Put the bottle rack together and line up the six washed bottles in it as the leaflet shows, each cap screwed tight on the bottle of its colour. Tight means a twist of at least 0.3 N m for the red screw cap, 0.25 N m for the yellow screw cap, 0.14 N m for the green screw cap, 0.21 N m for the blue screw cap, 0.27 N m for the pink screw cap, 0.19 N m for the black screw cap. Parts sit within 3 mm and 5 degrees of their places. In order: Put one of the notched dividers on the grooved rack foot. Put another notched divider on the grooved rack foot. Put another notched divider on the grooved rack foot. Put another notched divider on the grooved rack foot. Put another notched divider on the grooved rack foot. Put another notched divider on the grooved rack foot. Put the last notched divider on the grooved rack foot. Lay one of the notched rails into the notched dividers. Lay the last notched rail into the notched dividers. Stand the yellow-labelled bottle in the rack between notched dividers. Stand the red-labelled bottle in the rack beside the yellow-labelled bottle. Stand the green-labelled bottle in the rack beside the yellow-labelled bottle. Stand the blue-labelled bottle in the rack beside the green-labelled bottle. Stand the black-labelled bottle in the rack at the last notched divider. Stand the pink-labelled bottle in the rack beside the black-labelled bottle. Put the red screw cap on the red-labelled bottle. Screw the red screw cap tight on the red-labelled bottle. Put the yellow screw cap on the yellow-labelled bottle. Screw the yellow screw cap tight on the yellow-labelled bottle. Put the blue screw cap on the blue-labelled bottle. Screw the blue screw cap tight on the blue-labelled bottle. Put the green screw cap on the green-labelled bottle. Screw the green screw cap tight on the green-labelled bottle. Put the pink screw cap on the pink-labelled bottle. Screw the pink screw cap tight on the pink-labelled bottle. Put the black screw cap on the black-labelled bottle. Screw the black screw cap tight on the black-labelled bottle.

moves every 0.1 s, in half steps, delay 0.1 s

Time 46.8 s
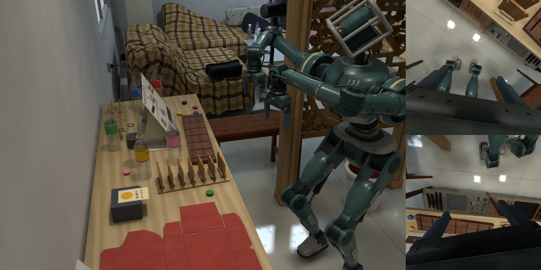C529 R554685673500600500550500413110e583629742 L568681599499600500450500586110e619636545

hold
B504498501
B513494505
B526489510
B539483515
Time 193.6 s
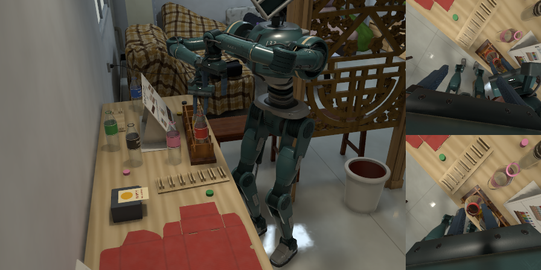C529 R490686636491596472405501532044e461631718 L506650617499600500438500578110e565606573

hold
R500490500
R500474500
R491456505498502501504e500472506
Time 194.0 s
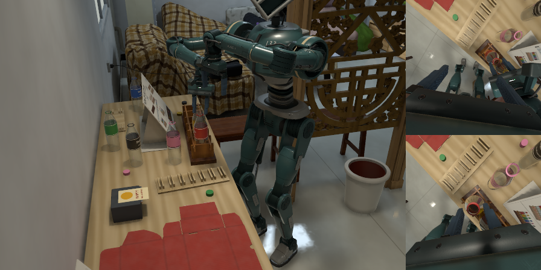C529 R490682636491595472405501532044e461630718 L506650617499600500438500578110e565606573

R476448513500504503500e497466521 Le498500501
R451450527501510502500
R426460540501520502500
R409472548501528504500
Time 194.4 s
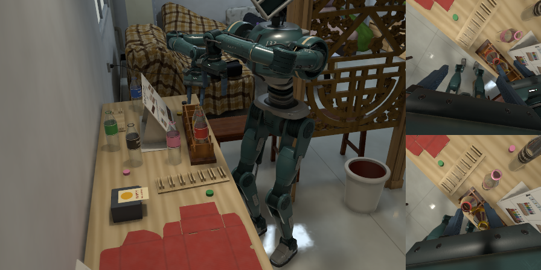C529 R478673643486595473409499542048e460624726 L506650617499600500438500578110e565606573

R402482549500530506500
R399486546500530506500
R398488539500528506500
R395488528500528506500
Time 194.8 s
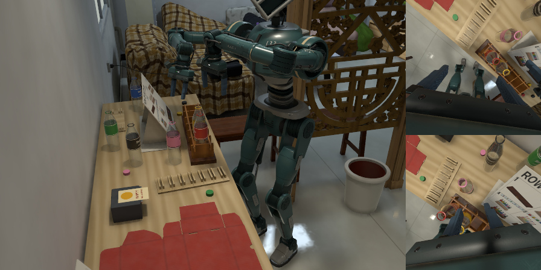C529 R460670651478595476419496558048e462624738 L506650617499600500438500578110e566606573

R392488520498530507500e503494516
R390488511497530508500e501490504
R391490505497530508500
R391492500497530508500
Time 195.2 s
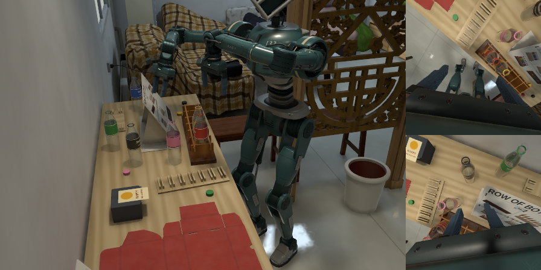C529 R434667654468593481436494577048e462622739 L506650617499600500438500578110e566606573

R392494499495528507500
R391498500494528508500
R391504505494528508500
R392508510494528508500
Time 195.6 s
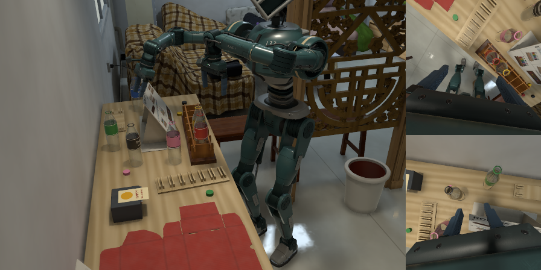C529 R411667655460590485453494588048e461623734 L506650617499600500438500578110e565606573

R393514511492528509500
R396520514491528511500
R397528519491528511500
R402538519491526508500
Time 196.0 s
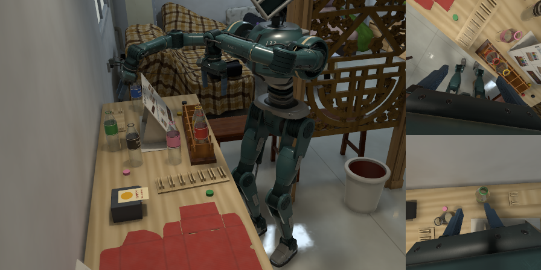C529 R391671659452587488470497595048e460626727 L506650617499600500438500578110e565606573

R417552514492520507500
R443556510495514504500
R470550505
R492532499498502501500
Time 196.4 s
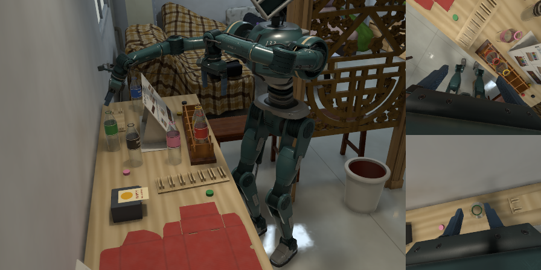C529 R378682662449586491481500598048e461631718 L506650617499600500438500578110e565606573

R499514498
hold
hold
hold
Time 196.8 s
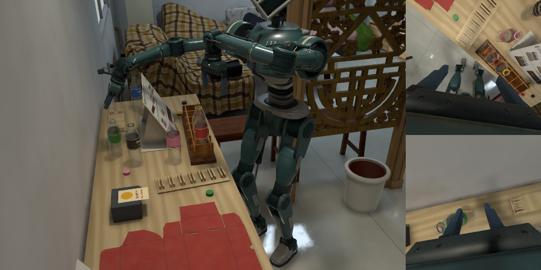C529 R378683661449585490481500598048e461632718 L506650617499600500438500578110e565606573

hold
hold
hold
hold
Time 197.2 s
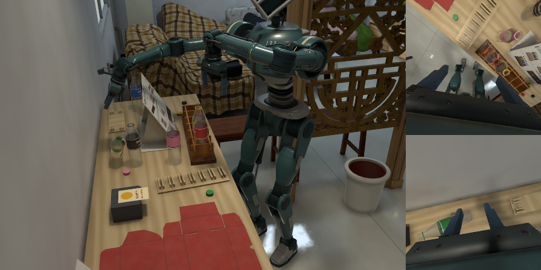C529 R378683661449585490481500598048e461632718 L506650617499600500438500578110e565606573

hold
R500502497
R507508486
R511516477
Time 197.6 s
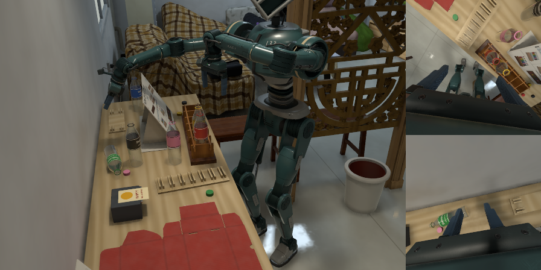C529 R379684660449585490481500598048e461632717 L506650617499600500438500578110e565606573

R513528475
R510538481
R505540490
R502534499
